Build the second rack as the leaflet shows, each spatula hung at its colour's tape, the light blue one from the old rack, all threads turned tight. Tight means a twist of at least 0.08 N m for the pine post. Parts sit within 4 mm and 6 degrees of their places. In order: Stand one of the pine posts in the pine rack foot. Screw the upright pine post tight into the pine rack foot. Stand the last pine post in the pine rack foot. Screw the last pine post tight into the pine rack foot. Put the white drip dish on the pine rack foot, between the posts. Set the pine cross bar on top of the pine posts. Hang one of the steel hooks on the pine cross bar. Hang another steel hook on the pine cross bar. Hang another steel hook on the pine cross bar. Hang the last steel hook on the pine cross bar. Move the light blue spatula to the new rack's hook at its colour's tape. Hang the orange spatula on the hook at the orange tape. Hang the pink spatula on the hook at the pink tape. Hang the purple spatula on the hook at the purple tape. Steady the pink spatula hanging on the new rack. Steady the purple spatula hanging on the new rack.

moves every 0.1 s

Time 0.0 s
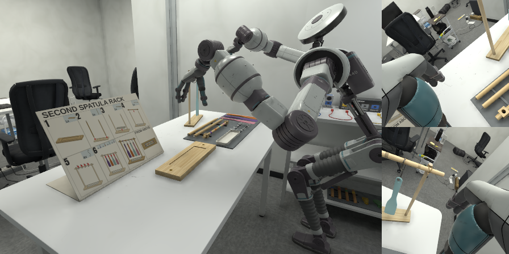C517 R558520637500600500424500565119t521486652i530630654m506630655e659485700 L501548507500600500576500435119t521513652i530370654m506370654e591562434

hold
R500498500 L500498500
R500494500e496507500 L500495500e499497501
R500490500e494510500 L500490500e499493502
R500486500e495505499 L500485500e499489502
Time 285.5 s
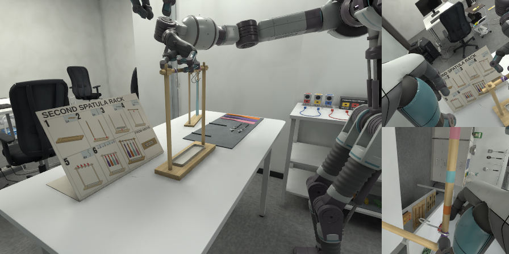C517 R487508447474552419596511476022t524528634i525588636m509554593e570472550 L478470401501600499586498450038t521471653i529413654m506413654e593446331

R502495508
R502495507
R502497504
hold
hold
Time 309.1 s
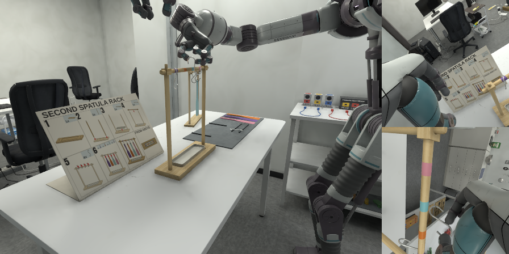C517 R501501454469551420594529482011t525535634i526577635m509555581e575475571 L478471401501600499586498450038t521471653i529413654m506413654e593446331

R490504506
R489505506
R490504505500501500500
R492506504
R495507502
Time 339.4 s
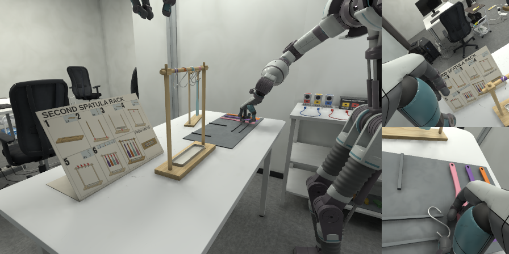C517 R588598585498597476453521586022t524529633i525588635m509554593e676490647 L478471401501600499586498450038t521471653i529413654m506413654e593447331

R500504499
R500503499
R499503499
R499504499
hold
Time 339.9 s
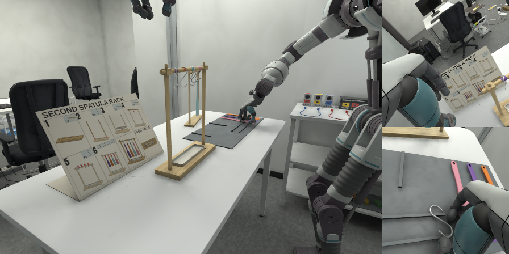C517 R588600584498597476453521586022t524529633i525588635m509554593e676492646 L478471401501600499586498450038t521471653i529413654m506413654e593446331

hold
hold
Rt500503500i500497501
Rt500505500i500496501
Ri500495500
Ri501494500
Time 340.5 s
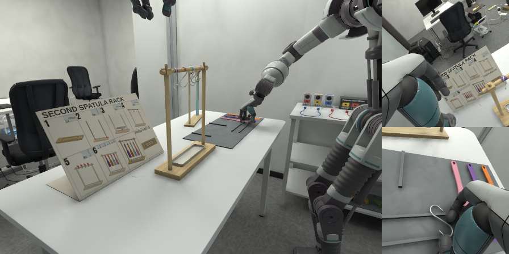C517 R588600584498597476453520586015t524533633i526583635m509554593e676492646 L478471401501600499586498450038t521471653i529413654m506413654e593446331

Ri501495500
Rt500502500i501495500
Rt500502500i500495500
Rt500503500i500495500
Rt500500499i500498499
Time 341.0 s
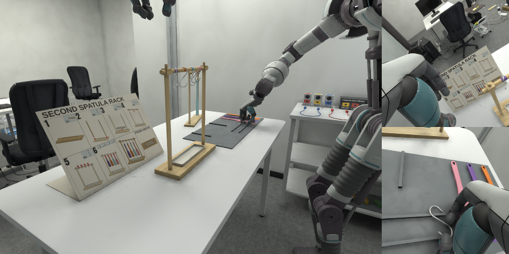C517 R588600584498597476453520586011t524535634i526577636m509554592e676492646 L478471401501600499586498450038t521471653i529413654m506413654e593446331

Rt501502498i501497497m500500497
Rm500499496
R500500500t500504499i501496499m500500496
Rm500500496
hold
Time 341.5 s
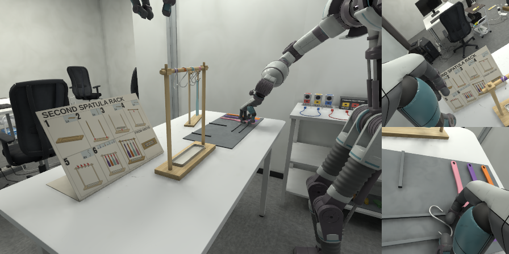C517 R588600584498597476453520586010t524535633i527578636m509554587e676492646 L478471401501600499586498450038t521471653i529413654m506413654e593446331

Rm500500496
R500498500
R500495500i500495498m500500496
R500490500
R500486500
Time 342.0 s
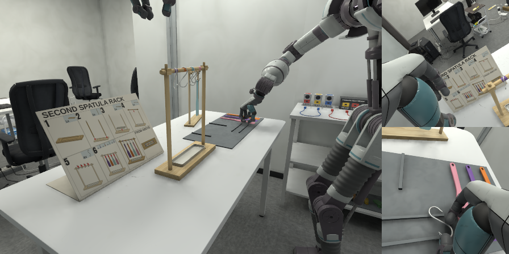C517 R588597584498597476453520586010t524535634i526577636m509554582e676491647 L478471402501600499586498450038t521471653i529413654m506413654e593447331

R499477499500499500500
R497466496500498500500e503483506
R492463486499494501500e497485504
R484469472498487501500e488494501
R479476463498483501500e480502498
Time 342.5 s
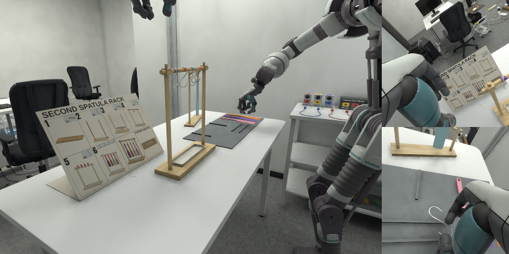C517 R583581576500597474441521578010t524535634i526577636m509554582e675485648 L478471401502600499586498450038t521471653i529413654m506413654e593446331

R477476461498481502500e477503497
R478475463499481503500e478500497
R482476465499481503500
R484476469500481503500
R487479472501481502500
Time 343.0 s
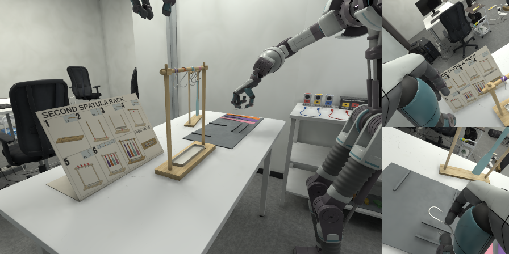C517 R573568557505597475417518552010t524535634i526577636m509554582e663486646 L478471401501600499586498450038t521471653i529413654m506413654e593446331

R486478473502482502500
R485475472502482503500e477494496
R486474472503482504500e476492496
R486474473503482504500e476492495
R487475474503482504500e477492495
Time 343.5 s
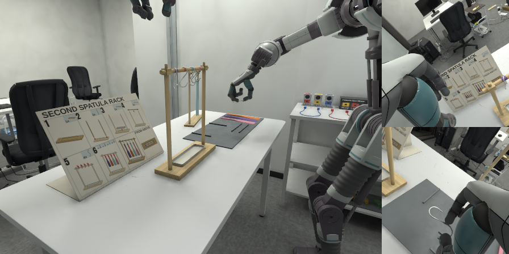C517 R566555542506598483403510522010t524535634i526577636m509554582e650483644 L478471401502600499586498450038t521471653i529413654m506413654e593446331

R487475475503482504500
R487475476504482504500
R487475477504482504500
R488476477504482504500
R489477478505483505500
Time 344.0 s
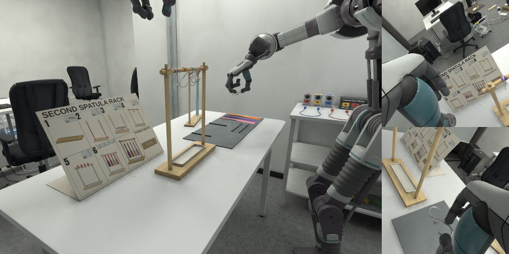C517 R559541530503600493401502489010t524535634i526577636m509554582e638478640 L478471401501600499586498450038t521471653i529413654m506413654e593447331

R489478479505483505500e478485493
R489479480505482504500e479483493
R488478481505482505500e480484492
R489480481505483505500e481485492
R489481482505483505500e482485492
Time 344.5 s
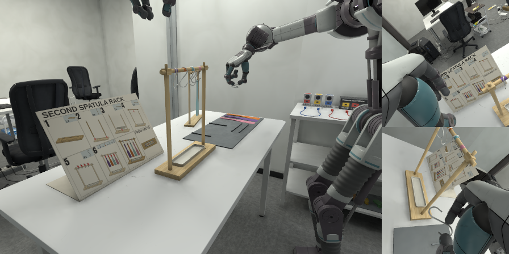C517 R552530519494600504410496457010t524535634i526577636m509554582e626470636 L478471401502600499586498450038t521471653i529413654m506413654e593446331

R489481482505483505500e483484492
R490482483505483505500e483484492
R490482483505483505500e484484492
R490483484505483505500e485484492
R489483484505483506500e486483491
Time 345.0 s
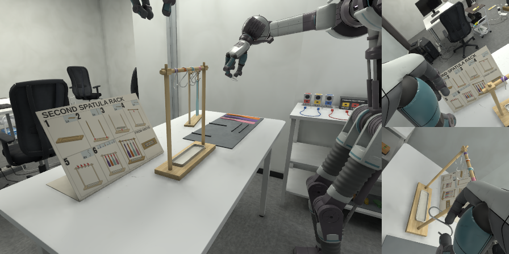C517 R546520510482598510429494430010t524535634i526577636m509554582e617461631 L478470401501600499586498450038t521471653i529413654m506413654e593446331

R490486485505483506500
R490486485505483505500
R491486486505483505500
R491486486505483506500
R490487486504483506500
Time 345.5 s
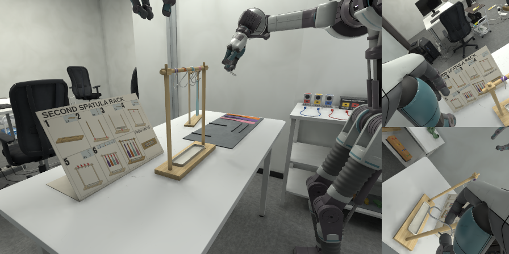C517 R540513503468594512456496411010t524535634i526577636m509554582e610453626 L478471401501600499586498450038t521471653i529413654m506413654e593446331

R491488487504482506500
R491488487504482506500e491482492
R491489488504483506500
R491490488504483506500
R491491488503483506500
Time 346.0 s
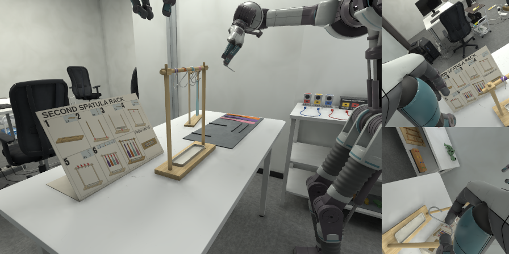C517 R535506495454588506488501401010t524535634i526577636m509554582e605444622 L478471401501600499586498450038t521471653i529413654m506413654e593447331

R492491488503483506500
R492491489503482506500
R492492489503482506500
R492493490502483506500
R494495492501487505500e496498495
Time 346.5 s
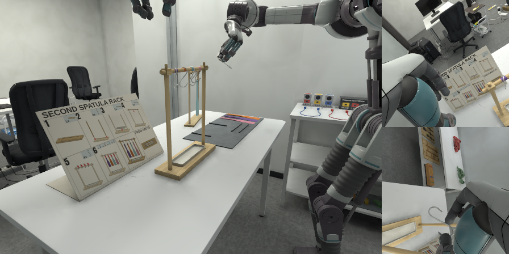C517 R530502489444583494519506402010t524535634i526577636m509554582e601441618 L478471401501600499586498450038t521471653i529413654m506413654e593446331

R497497496500493502500
R499499500500498501500
hold
hold
R497497496501493502500
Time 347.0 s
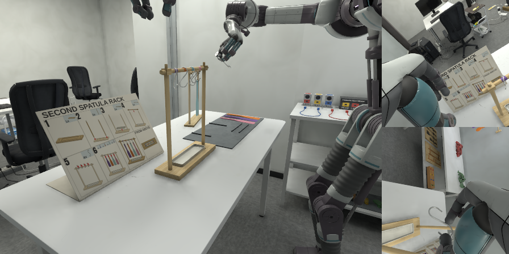C517 R530501488443582492524507403010t524535634i526577636m509554582e601441617 L478470402501600499586498450038t521471653i529413654m506413654e593446331

R494494492501485505500
R493494490501482506500
R492495492501482506500
R493495492500482507500
R494495493499482507500
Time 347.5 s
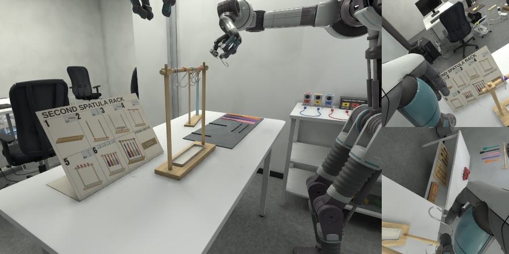C517 R526498483439575473553513416010t524535634i526577636m509554582e598448615 L478471401501600499586498450038t521471653i529413654m506413654e593446331

R494496493499483506500e494517494
R494496494499483506500e494516493
R494497494498482506500e494518492
R494498495497482506500
R494498496497482506500
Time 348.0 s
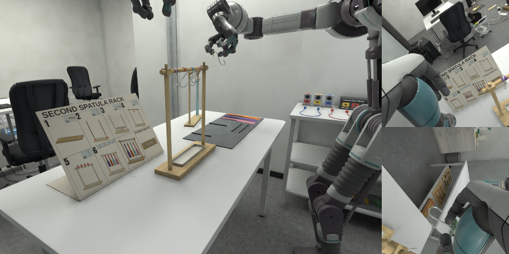C517 R523496479445567450576517438010t524535634i526577636m509554582e595459611 L478471401501600499586498450038t521471653i529413654m506413654e593446331

R495498497496483505500
R495499496496483504500e493517488
R495500497496482504500e492515486
R495500499494482504500e493515487
R495503500494483503500
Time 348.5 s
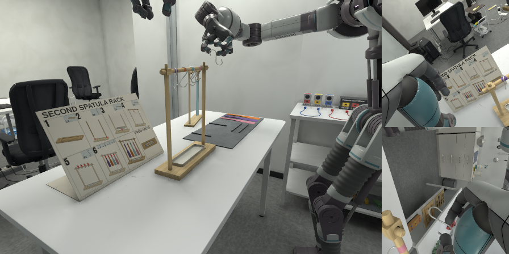C517 R521495477461557428592519465010t524535634i526577636m509554582e591468604 L478471401501600499586498450038t521471653i529413654m506413654e593446331

R491507504494486503500
R486511507495489503500
R484515509498494502500
R485514507
R491508504500500500500
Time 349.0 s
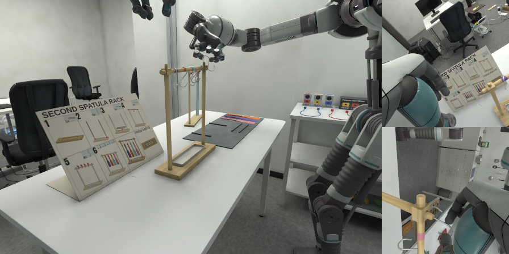C517 R515501480470552420595520477010t524535634i526577636m509554582e589476598 L478471402501600499586498450038t521471653i529413654m506413654e593446331

hold
hold
hold
R495503503e499497500
R491506505t499503499i501495497m500501499
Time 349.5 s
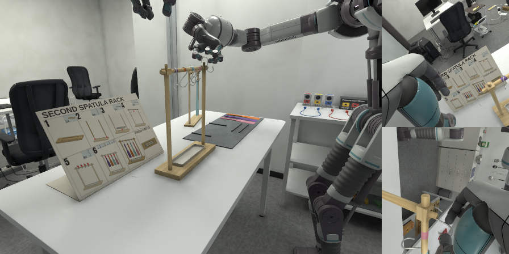C517 R513502481469552420595520477010t524535634i526577636m509554581e588476598 L478471401501600499586498450038t521471653i529413654m506413654e593446331

R489506506
R490506505
R493507504
R496508502
R497508501
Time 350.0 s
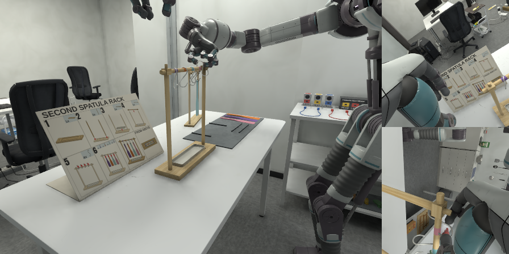C517 R509506483470552420595520477011t523535634i526577635m509555581e588477596 L478471401501600499586498450038t521471653i529413654m506413654e593446331

R498507501
R498507501
R498507501
R499507501e499500499
R499507501e500499500
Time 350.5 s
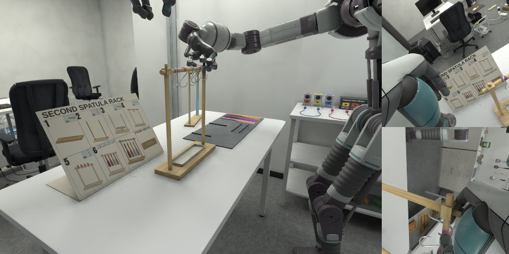C517 R508510483470552420595520477011t523535634i526577635m509555581e588479595 L478471401501600499586498450038t521471653i529413654m506413654e593446331

R499504501
R500502500500499500500
hold
hold
Rt501503499i501497499
Rt500501500i500499500
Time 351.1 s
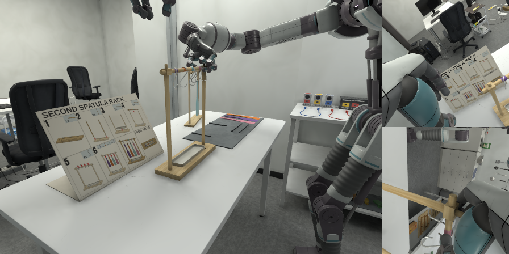C517 R508510484470552420595520478011t523535634i526577635m509555581e588479595 L478471401501600499586498450038t521471653i529413654m506413654e593446331

Rt500499500i500501500
hold
Rt500499500i500501500
Rt500497500i499505500m500499504
Rt501494500i499508500m500500507
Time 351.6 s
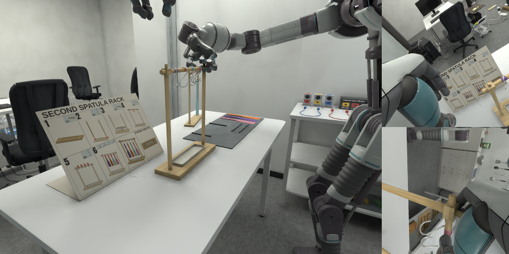C517 R508510484470552420595520478014t523533634i526579635m509555582e588479595 L478471401501600499586498450038t521471653i529413654m506413654e593446331

Rt501494500i499508499m500500508
Rt501498499m500500507
Rm500500505
Ri500501500
hold
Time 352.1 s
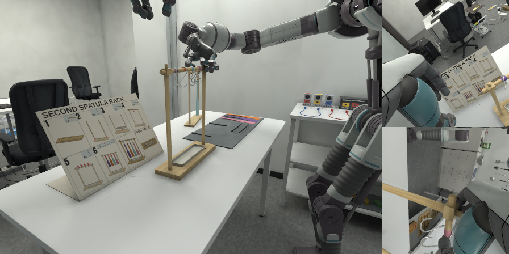C517 R508510484470552420595520478022t524529633i525587635m509555592e588479595 L478471401501600499586498450038t521471653i529413654m506413654e593446331

R500500501
R501498503
R503496506
R503495508
R503495508
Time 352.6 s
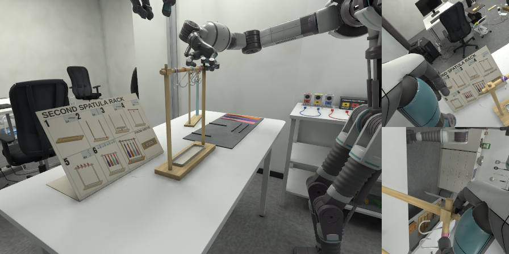C517 R509509486470552420595520477022t524529633i525587635m509555592e589479597 L478471401501600499586498450038t521471653i529413654m506413654e593446331

R503495507
R502496507
R501497505
hold
hold
hold
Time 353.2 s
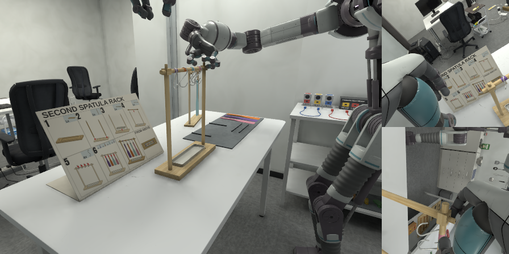C517 R510507489470552420595520477022t524529633i525587635m509555592e590478599 L478471401501600499586498450038t521471653i529413654m506413654e593446331

R504490511
R508481521e510489519
R510478525e511486520
R509483521
R504490512
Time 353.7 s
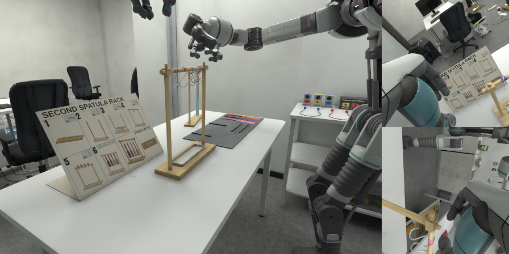C517 R514499498470552420595520477022t524529633i525587635m509555592e594474607 L478470402501600499586498450038t521471653i529413654m506413654e593446331

hold
R499501498
hold
hold
hold
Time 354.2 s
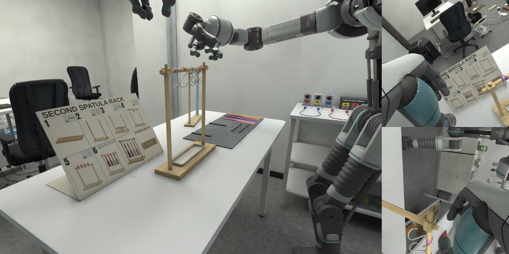C517 R514498498470552420595520478022t524529633i525587635m509555592e594474607 L478471401502600499586498450038t521471653i529413654m506413654e593446331

R501499502
hold
hold
hold
Lt500501500i500498501m500501500
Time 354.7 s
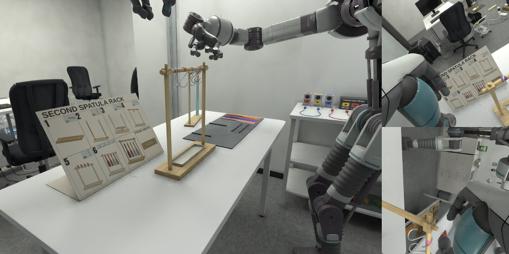C517 R514498499470552420595520478022t524529633i525587635m509555592e595474607 L478471401501600499586498450038t521471653i529413654m506413654e593446331

Lt500510502i499487503m500509495
Lt500523502i496477502m501523474
Lt500535499i493467498m502530452
Lt501528498i493471496m502520451
Lt501520497i496483496m501505472
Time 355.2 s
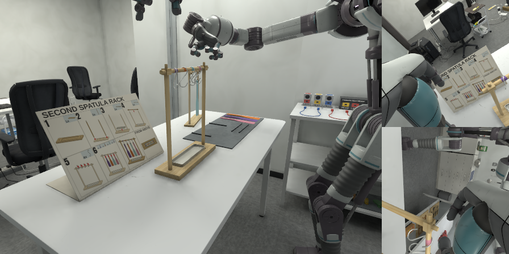C517 R514498499470552420595520478022t524529633i525587635m509555592e595474607 L478471401501600499586498450074t521505654i523377655m508445607e593446331

Lm501502490
Lm500501495
Li500499500
Lm500500497
hold
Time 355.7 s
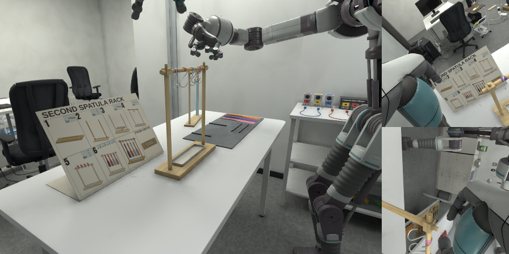C517 R514498499470552420595520478022t524529633i525587635m509555592e595474607 L478471401501600499586498450086t522514652i521370653m508446593e593446331

hold
R512496505 L505503513t500492501i500503501
R526492511 L511507528t500488501i500507502
R537492516e526498530 L516509541t500487501i500509502
R543496518e530499532 L518509548t500489500i500510501
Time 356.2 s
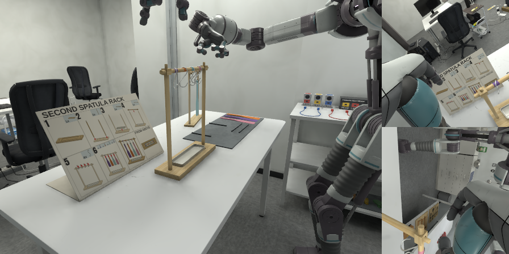C517 R523496502470552420595521477022t524529633i525587635m509555592e601473615 L482473411501600499586498450070t522502653i521377655m508446593e592447332

R545502518e533503531 L519511550t500489500i500510500
R542507516e532505527 L518512548t500489500i500510500
R532507513 L517512547t500489500i500510500
R522505510 L517512547t500489500i500510500
R511503506 L517511548t500489500i500510500e482500514
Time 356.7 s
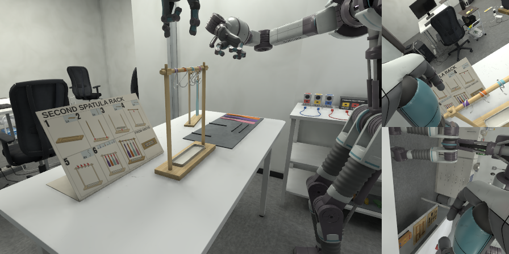C517 R543498511469552420595521477022t524529633i525587635m509555592e617475628 L492479438501600499586499450045t522485653i522394655m508446593e584448338

L518512548t500491500i500510500e481499515
L518511548500500501500t500491500i500510500e480500517
R500500500 L518512548t500492500i501511500e478502520
L517510548t500492500i501511500e477502522
L518512548t500491500i501511500e475503525
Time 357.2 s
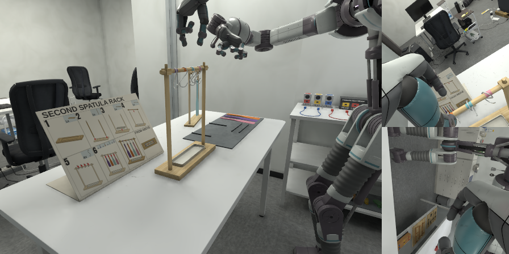C517 R544498511470552420595520478022t524529633i525587635m509555592e617475629 L501485465500600499586499450022t522471653i522411655m508446593e572448348

L518513548t500491500i501511500e475503527
L518512547t500496500i501506500e476503528
L515514541t500497500i501505500e479504526
L512520532t500501500i500502500e483507522
L507523518501500500500t500496499i500506499m500500499e492509511
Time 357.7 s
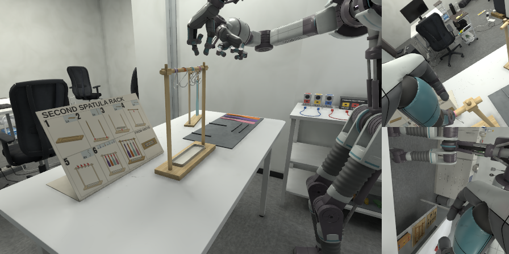C517 R544498511470552420595520478022t524529633i525587635m509555592e617475629 L510494488501600499586499450009t522464653i524422655m508446593e560450362

L502521506t500499500i500501500m500499500
R500500499 L500514500t500498500i500502500m500499500
Li500498500m500500501
L500500500
hold
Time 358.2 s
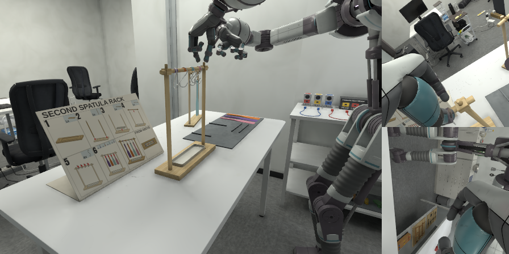C517 R544498511470552420595520478022t524529633i525587635m509555592e617475629 L510499489500600500586500450007t522462653i524424655m508445593e560453363

hold
hold
R499500499
hold
R499500499
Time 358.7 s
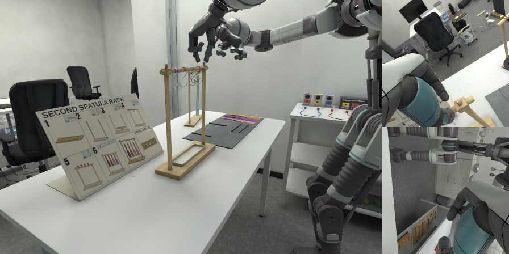C517 R544498511470552420595520478022t524529633i525587635m509555592e617475628 L510499490500600500586500450007t522462653i524423655m508446593e560453363

hold
R500500500
hold
L498500496
L493501488500499500500
L490502482500497501500
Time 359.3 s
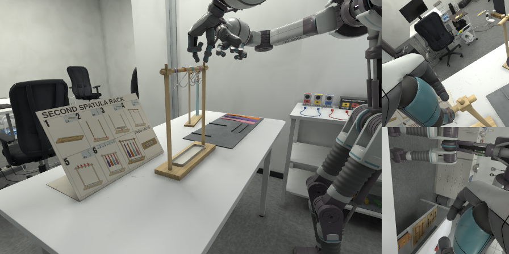C517 R543498511470552420595520477022t524529633i525587635m509555592e617475628 L509500488500600500587500450007t522462653i524423655m508446593e561453362

L489502480500497501500
L490503481500498500500
L490503483500498500500
L492506488500498500500
L496509494
